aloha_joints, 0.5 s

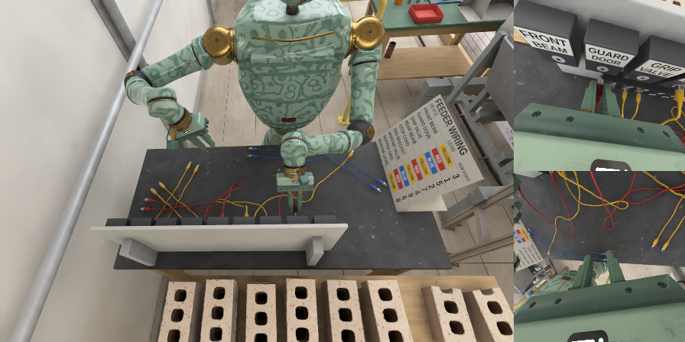R joints 58 71 -36 122 145 -120 87, 369 -287 313, -1 35 -94, 6 -94 -35, 26. L joints 53 3 -57 94 48 -118 97, 555 -4 198, 65 2 -76, 0 -100 -2, 12. Torso joints 376. Base. Camera 859 -71 969, -51 -7 -86, -1 100 -7
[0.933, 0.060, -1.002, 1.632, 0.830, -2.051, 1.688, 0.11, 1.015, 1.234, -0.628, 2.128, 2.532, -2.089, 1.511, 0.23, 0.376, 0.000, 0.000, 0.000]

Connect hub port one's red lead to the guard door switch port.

[0.989, 0.051, -1.011, 1.521, 0.818, -1.946, 1.626, 0.00, 1.018, 1.230, -0.631, 2.121, 2.533, -2.093, 1.510, 0.23, 0.375, 0.000, 0.000, 0.000]
